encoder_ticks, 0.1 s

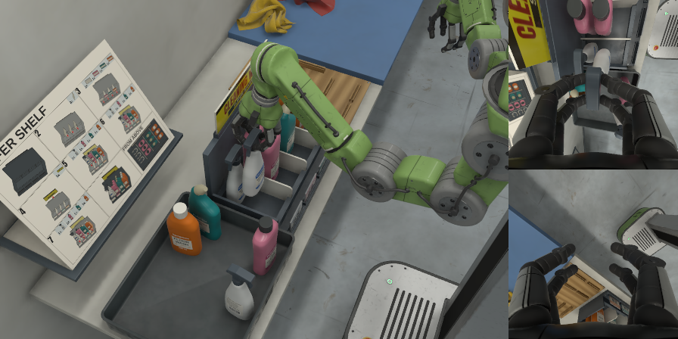R joints 64 -28 81 55 127 139 -71, 251 -538 211, 0 0 -100, -70 71 0, 50, tips 19 -33 146, 18 33 147, -18 33 147, -18 -33 146. L joints -8 6 52 71 106 163 113, 567 134 313, 19 -1 -98, -98 2 -19, 15, tips 18 15 146, 18 -15 145, -18 -14 146, -18 16 146. Torso joints 835. Base. Camera 200 913 1311, 26 -55 -79, -91 -42 0
2771,1730,2975,2672,3492,3625,1239,50,19,-33,146,18,33,147,-18,33,147,-18,-33,146,1959,2119,2638,2855,3252,3899,3331,15,18,15,146,18,-15,145,-18,-14,146,-18,16,146,835,0,0,2048

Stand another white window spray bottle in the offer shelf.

2772,1728,2976,2673,3492,3625,1237,50,19,-33,146,18,33,147,-18,33,146,-18,-33,146,1942,2143,2546,2915,3291,3858,3386,0,18,-16,127,18,26,118,-18,29,116,-18,-26,118,836,0,0,2048
